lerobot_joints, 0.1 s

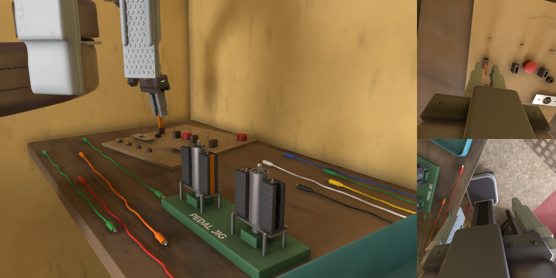R joints -15 -6 30 116 0 39 15, 330 -112 288, 0 0 -100, 0 -100 0, 94. L joints 102 71 13 45 12 42 -47, -26 764 84, 10 18 -98, 89 -46 1, 20. Torso joints 829. Base. Camera 470 -338 304, -28 93 -25, 96 29 -1
{"right_j1.pos": -15.4, "right_j2.pos": -5.6, "right_j3.pos": 30.4, "right_j4.pos": 116.0, "right_j5.pos": 0.0, "right_j6.pos": 39.2, "right_j7.pos": 15.3, "right_grip.pos": 100, "left_j1.pos": 101.6, "left_j2.pos": 70.6, "left_j3.pos": 13.5, "left_j4.pos": 44.9, "left_j5.pos": 11.9, "left_j6.pos": 42.4, "left_j7.pos": -47.2, "left_grip.pos": 21, "t1.pos": 828.7, "forward.pos": 0.0, "left.pos": 0.0, "turn_left.pos": 0.0}

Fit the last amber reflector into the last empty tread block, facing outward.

{"right_j1.pos": -15.4, "right_j2.pos": -5.6, "right_j3.pos": 30.4, "right_j4.pos": 116.0, "right_j5.pos": 0.0, "right_j6.pos": 39.2, "right_j7.pos": 15.4, "right_grip.pos": 100, "left_j1.pos": 101.5, "left_j2.pos": 70.5, "left_j3.pos": 13.5, "left_j4.pos": 45.0, "left_j5.pos": 11.3, "left_j6.pos": 42.1, "left_j7.pos": -46.7, "left_grip.pos": 0, "t1.pos": 828.6, "forward.pos": 0.0, "left.pos": -0.1, "turn_left.pos": 0.0}
